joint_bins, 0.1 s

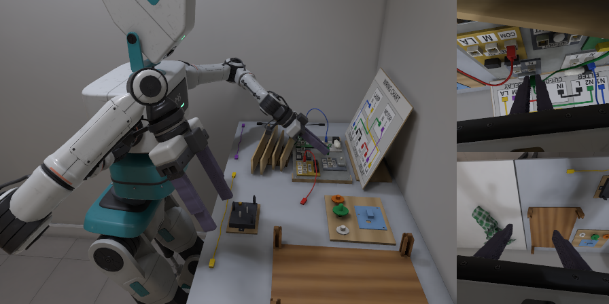R joints 108 93 -65 131 -80 105 -134, 344 -395 276, 43 -6 -90, 13 99 0, 89. L joints 76 59 -92 117 29 -63 77, 585 262 69, 75 3 -66, -4 100 0, 12. Torso joints 308. Base. Camera 489 -945 699, -18 86 -47, 98 18 -5

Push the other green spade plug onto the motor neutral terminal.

128 128 128 128 128 128 128 177 133 132 132 138 137 115 129 0 128 128 128 128
